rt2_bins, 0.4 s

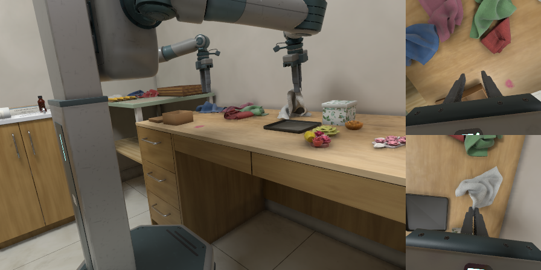R 775 -216 870, 18 3 -98, 98 0 18, 5. L 598 235 890, 0 -1 -100, -26 -96 1, 49. Base. Camera -282 -832 962, 60 77 -23, 77 -63 -9

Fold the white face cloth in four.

0 102 139 182 153 124 129 245 114 129 133 112 124 92 158 128 128 128
